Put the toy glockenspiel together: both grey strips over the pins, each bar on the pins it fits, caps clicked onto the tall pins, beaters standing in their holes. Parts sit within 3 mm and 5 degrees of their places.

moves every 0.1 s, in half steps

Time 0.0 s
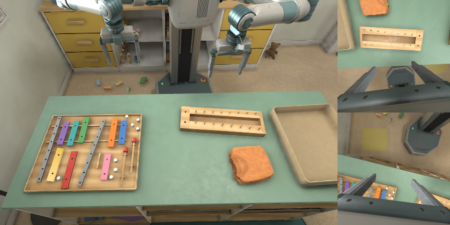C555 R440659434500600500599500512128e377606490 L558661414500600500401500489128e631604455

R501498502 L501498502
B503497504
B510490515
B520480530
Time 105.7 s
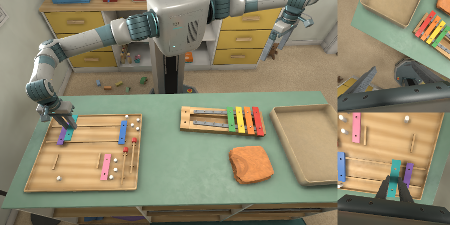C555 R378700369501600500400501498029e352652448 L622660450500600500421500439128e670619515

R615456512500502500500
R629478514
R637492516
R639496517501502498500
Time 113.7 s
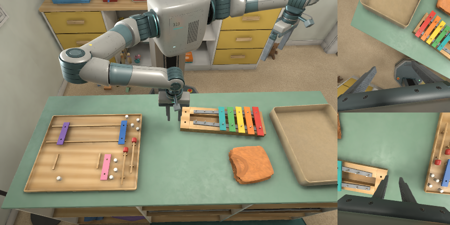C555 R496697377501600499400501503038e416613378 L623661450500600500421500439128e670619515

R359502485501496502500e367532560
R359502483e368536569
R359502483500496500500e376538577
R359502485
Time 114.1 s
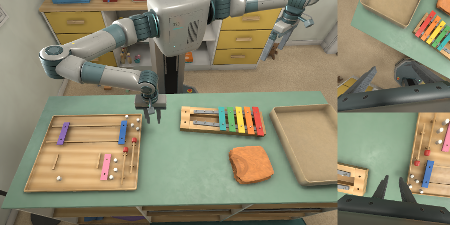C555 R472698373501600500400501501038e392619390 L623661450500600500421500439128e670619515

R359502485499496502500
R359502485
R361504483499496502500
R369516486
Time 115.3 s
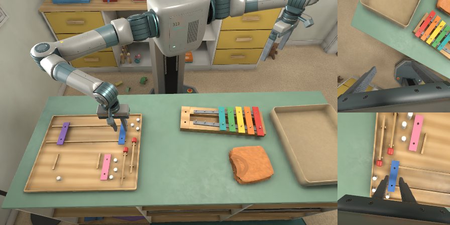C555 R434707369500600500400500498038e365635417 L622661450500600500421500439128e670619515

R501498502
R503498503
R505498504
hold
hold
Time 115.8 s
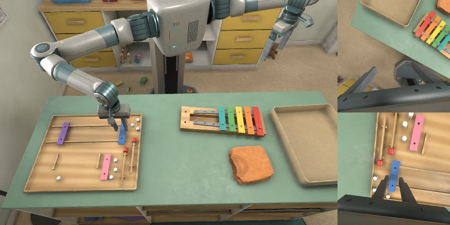C555 R435707369500600500400500498038e365635417 L622661450500600500421500439128e670619515

hold
R499514502
R499530502
R499542502500502500500
R499540502
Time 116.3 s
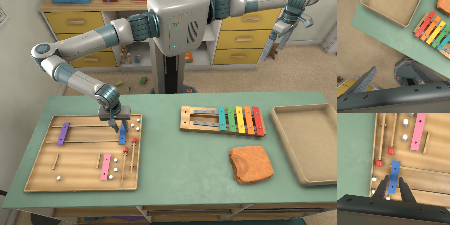C555 R435712369500600500400500498038e365635417 L622661450500600500421500439128e670619515

R499526502
R499512502
hold
hold
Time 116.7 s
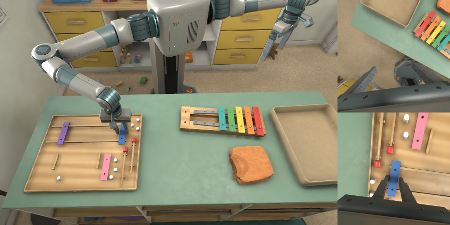C555 R435715369500600500400500499038e365636416 L622661450500600500421500439128e670619515

R499498502500500500485
hold
hold
hold
R499498502500500500492
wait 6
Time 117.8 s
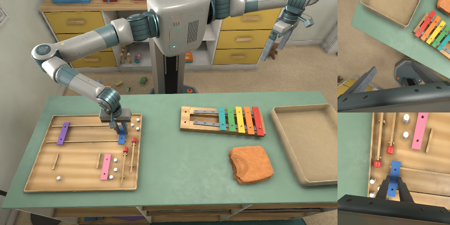C555 R435715369500600500400500499029e365636417 L622661450500600500421500439128e670619515

R499478502
R499456502
R508426502
R520408504e510474488
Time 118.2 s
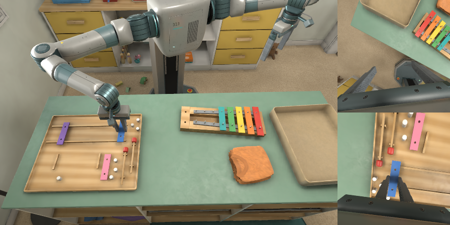C555 R435708369500600500400500499029e365635417 L622661450500600500421500439128e670619515

R552410508e527460464
R582428513500502500500e546448442
R611456519
R625478521500504500500
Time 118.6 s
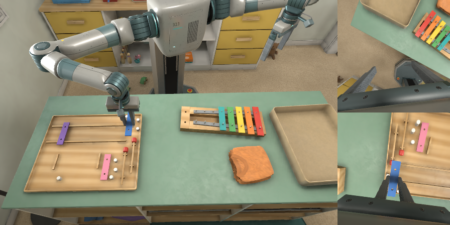C555 R449696371500600500400500500029e371628409 L622661450500600500421500439128e670619515

R633490521
R635496524501504498500
R635496522e612452413
R635496522501504498500e621450418
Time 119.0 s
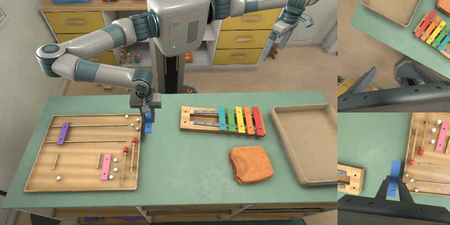C555 R473696374499600500400499502029e388620394 L622661449500600500421500439128e670619515

R635496522
R635496522501504498500
R635496522501504498500
R635496522e636474445
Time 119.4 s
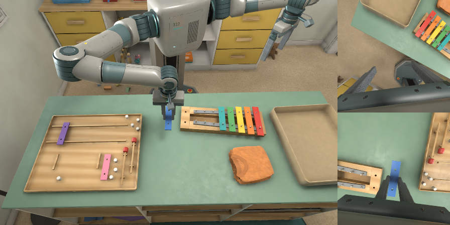C555 R496695378499600500400499504029e410613381 L623661450500600500421500439128e670619515

R633496521499504498500e640476455
R633494521e641480463
R633496521499504498500e639486471
R633496521501504498500e641490478
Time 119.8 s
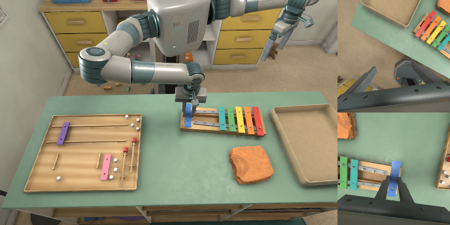C555 R519695381500600500400500506029e434608374 L623661450500600500421500439128e670619515

R633496521
R633496521501504498500
R625504521
R611516519
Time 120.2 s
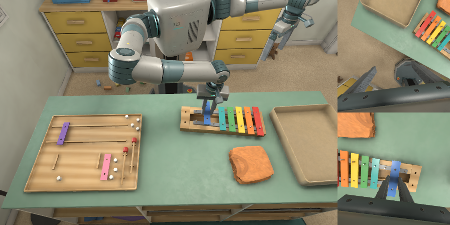C555 R540695384500600501400500508029e458608372 L623661450500600500421500439128e670619515

R578530512498502499500
R544538506
R514530502
R501516502
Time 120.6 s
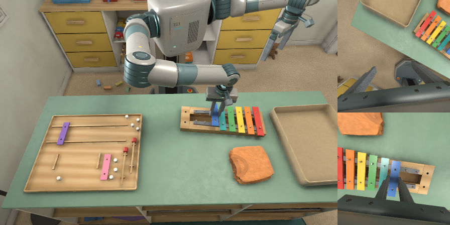C555 R550701385499600500400499509029e469611372 L623661450500600500421500439128e670619515

hold
hold
R498498501
hold
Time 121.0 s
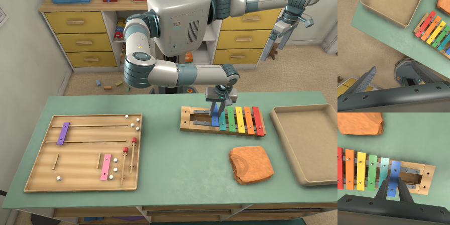C555 R550701386500600500400500509029e469612372 L623661450500600500421500439128e670619515

hold
R494498500
R494498498
hold
hold
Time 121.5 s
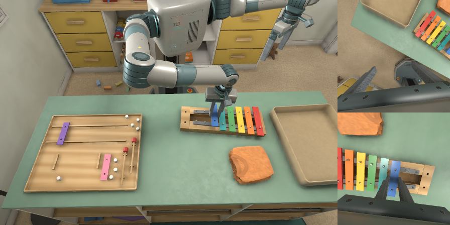C555 R550701385500600500400500509029e469612372 L623661450500600500421500439128e670619515

R498498501
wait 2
R498500501
R498504501
R499508502
R499510502
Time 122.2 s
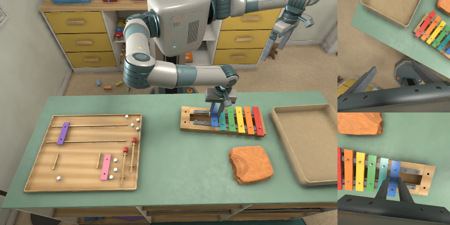C555 R550702385500600500400500509029e469612371 L623661450500600500421500439128e670619515

R498512501
R498512501
R498512501
R498510501
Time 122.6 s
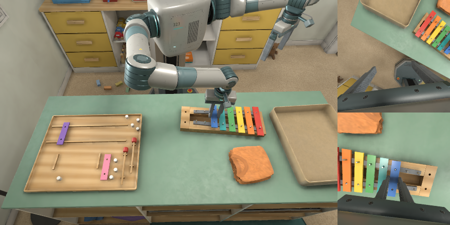C555 R550705385500600500400500509029e470614371 L623661450500600500421500439128e670619515

R498510501
R498510501e506506500
R498512501e506506500
R498512501e504506499
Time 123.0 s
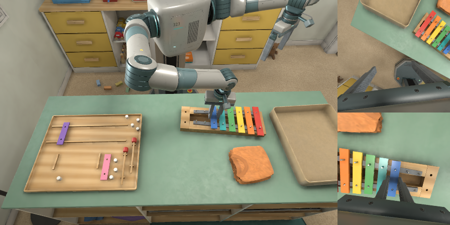C555 R550707385500600500400500509029e470614371 L623661450500600500421500439128e670619515

R498510501
hold
hold
hold
R498498501500500500510
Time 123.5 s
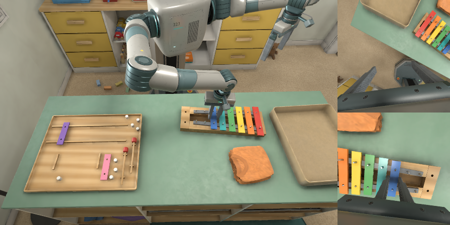C555 R550708385500600500400500509029e470615371 L623661450500600500421500439128e670619515

R498498501500500500503
R498494501
R498478499
R494458500
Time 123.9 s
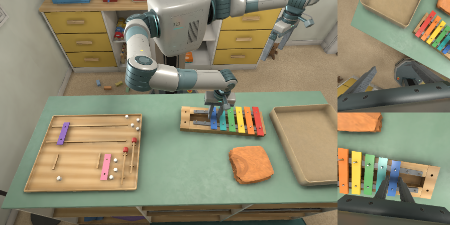C555 R550707385499600500400499509032e470615371 L623661450500600500421500439128e670619515

R473438499
R447430497
R411446491
R385470488500498500506
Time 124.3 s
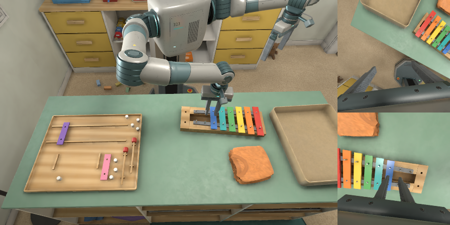C555 R543697385500600499400500509032e461609372 L623661450500600500421500439128e670619515

R368492488e370498503
R362498488500496500500e366502510
R362500490e364506517
R363500490e362512523
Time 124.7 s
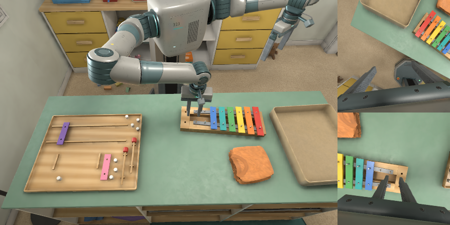C555 R520696382501600499400501507038e438608373 L623661450500600500421500439128e670619515

R362502490502498501500e362518531
R362500488
R362502488
R364502488499498502500
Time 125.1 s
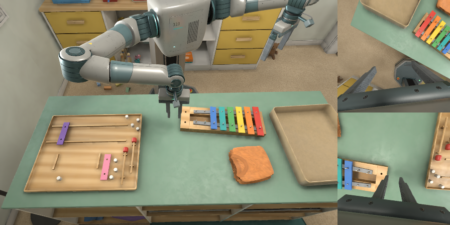C555 R497697380501600500400501506038e413612380 L623661450500600500421500439128e670619515

R364500488
R364500488499498502500e373534572
R364500488499498502500e378536580
R363502490e384544586
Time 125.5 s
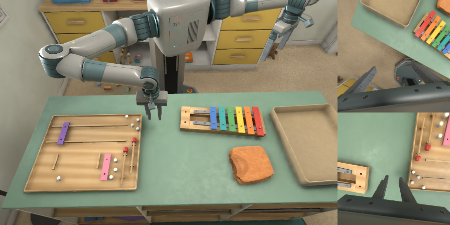C555 R473697378501600500400501505038e390618392 L623661450500600500421500439128e670619515

R365500491499496502500e393546590
R364502488
R364500488
R364500488
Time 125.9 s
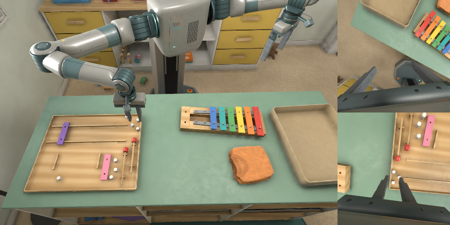C555 R450697376501600500400501503038e371628409 L622661450500600500421500439128e670619515

R364500488500498500500
R364500488
R364500488499498502500
R364500488499498502500
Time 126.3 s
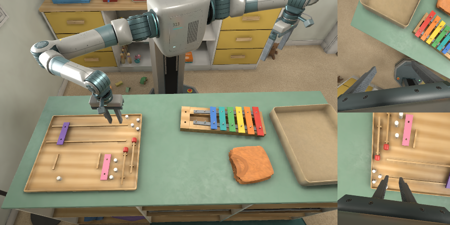C555 R427698374501600500400501502038e359639427 L622660450500600500421500439128e670619515

R364500488
R365500486499498502500e477546566
R365500486
R365500486499498502500
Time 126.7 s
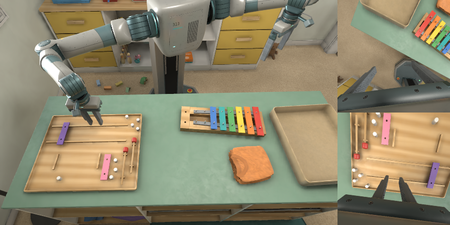C555 R403698372501600500400501501038e354647440 L622660450500600500421500439128e670619515

R364500488499498504500
R364500488499498504500
R365498486499498504500
R366500487499498502500
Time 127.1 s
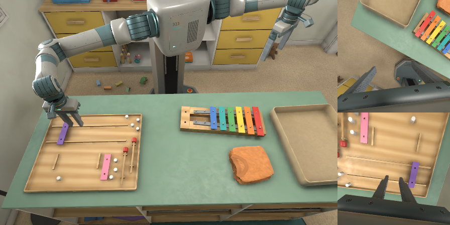C555 R383699370501600500400501500038e352651448 L622661450500600500421500439128e670619515

R377514488499498502500
R393530488499498502500
R427542492
R462544495
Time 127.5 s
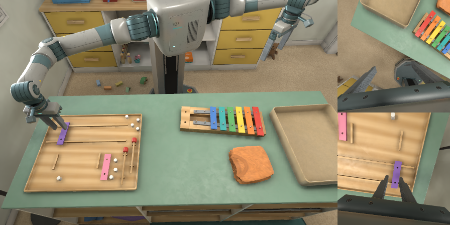C555 R363702368502600501400502499038e351651451 L622660450500600500421500439128e670619515

R486532498
hold
hold
R502496501
